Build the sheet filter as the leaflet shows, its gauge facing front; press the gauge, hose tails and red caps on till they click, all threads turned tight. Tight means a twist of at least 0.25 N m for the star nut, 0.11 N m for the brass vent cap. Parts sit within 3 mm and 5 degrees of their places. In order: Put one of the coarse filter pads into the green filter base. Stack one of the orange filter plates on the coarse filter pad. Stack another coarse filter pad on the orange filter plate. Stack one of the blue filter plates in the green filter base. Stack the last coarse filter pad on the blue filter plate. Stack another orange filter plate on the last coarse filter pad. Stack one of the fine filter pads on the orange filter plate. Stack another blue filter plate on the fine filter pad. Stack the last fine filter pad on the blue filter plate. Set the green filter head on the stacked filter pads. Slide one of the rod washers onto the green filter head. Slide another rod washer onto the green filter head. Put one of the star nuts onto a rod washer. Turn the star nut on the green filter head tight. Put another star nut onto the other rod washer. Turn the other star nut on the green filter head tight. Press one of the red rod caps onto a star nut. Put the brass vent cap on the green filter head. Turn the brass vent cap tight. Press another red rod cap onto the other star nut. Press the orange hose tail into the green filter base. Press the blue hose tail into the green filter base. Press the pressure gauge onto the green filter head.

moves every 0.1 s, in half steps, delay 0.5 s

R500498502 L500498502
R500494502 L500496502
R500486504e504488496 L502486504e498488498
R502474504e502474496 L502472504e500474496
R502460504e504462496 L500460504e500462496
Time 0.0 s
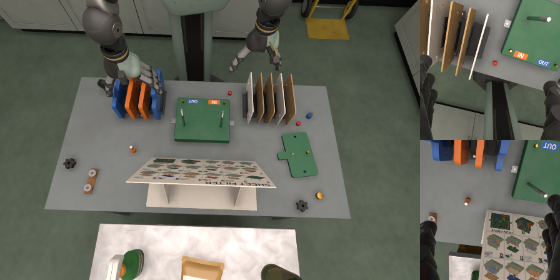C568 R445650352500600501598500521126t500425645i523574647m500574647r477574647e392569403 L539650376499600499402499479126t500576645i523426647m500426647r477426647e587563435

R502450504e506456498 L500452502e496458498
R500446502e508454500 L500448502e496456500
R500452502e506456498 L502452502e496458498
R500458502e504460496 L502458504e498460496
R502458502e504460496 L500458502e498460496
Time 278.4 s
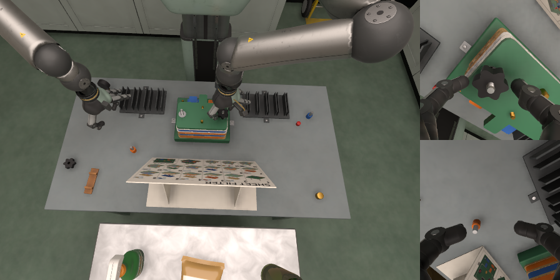C568 R413688348500600501546499589052t500465632i523603629m500534633r477603629e359584386 L516686352499600500426499433050t500535645i523399631m500467646r477398629e575574333

L500500502500386500500e506514500
L500498500498384500500
L500498502500384500500
L502500504500384500500
Re502500498 L502500502500384500500e504514500
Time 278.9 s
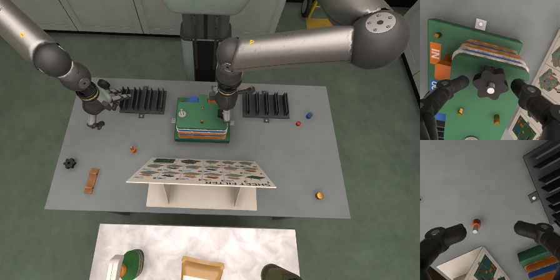C568 R413688348500600501545499589052t500465632i523603629m500534633r477603629e360583386 L515686352499600500525500403050t500535645i523399631m500467646r477398629e577579333

L502500502500386500500e498496500
L502498500500384500500e492486500
L502498502500412500500
L502498502500458500500
hold
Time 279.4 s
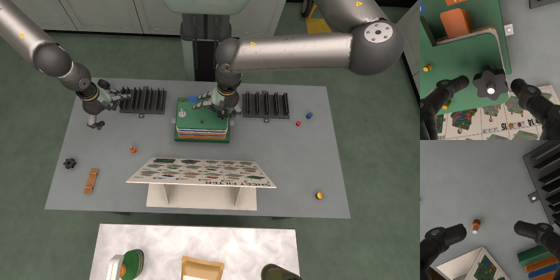C568 R413688348500600501545499589052t500465632i523603629m500534633r477603629e360583386 L515686352499600500597501478050t500535645i523399631m500467646r477398629e579584333

hold
hold
Lt500497500i500498498m500503500
Lt500494500m500506500
Lt500490500m500509500
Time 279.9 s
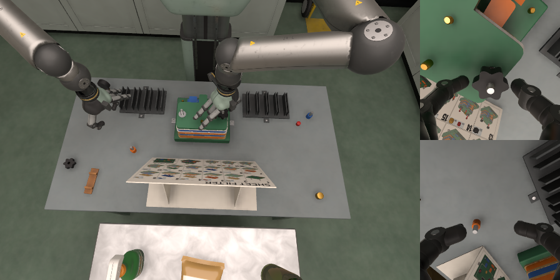C568 R413688348500600501546499589052t500465632i523603629m500534633r477603629e359584386 L515686351499600500587501549050t500535645i523399631m500467646r477398629e579583333

Lt500498500m500501500
Lt500492499i500499499m500511498r500501502
Lt500483495i500501501m500525491r500503503
Lt500473490i500504503m500539482r500506505
Lt500472488i500506505m500539480r500506505
L502498502500526500500t500471488i500507505m500540480r500506505
L502498504500572500500i500507505r500506505e496484498
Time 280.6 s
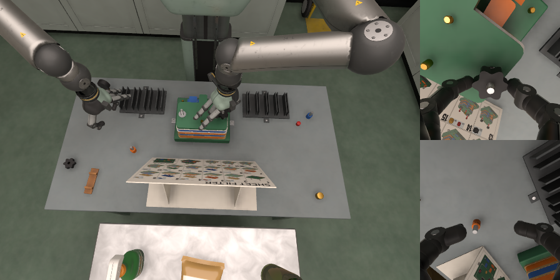C568 R413688348500600501545499589052t500465632i523603629m500534633r477603629e359584386 L515686351499600500587501549037t500528645i523400632m500474646r477398629e579583333

L502498504500604500500r500507505
L500498504500614500500i500506504m500540479r500507504
L500498504500616500500i500505503r500507504e492484500
L502498504500614500500r500507504
L502498504500614500500i500503501r500507504e490482500
